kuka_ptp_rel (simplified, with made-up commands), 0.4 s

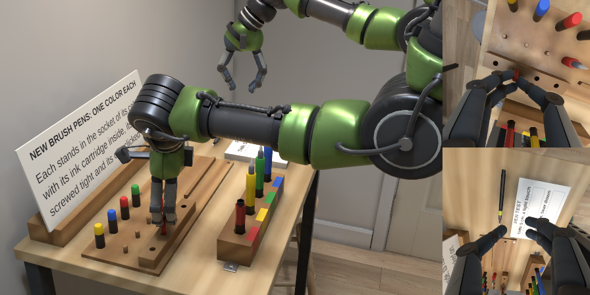R joints 19 2 99 23 -68 144, 525 -332 139, 0 1 -100, -97 -25 0, 30, tips 0 -24 145, 12 23 147, -12 23 146. L joints -7 6 82 34 -74 105, 520 120 60, 2 8 -100, 25 -96 -7, 0, tips 0 7 145, 12 -11 147, -12 -4 145. Torso joints 822. Base. Camera 194 777 585, 29 -83 -47, -94 -33 1

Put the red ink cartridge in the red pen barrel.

R: GRIP(30.3)
L: PTP_REL {A1 0.01, A2 -0.40, A3 3.23, A4 -0.41, A5 -2.36, A6 1.60}
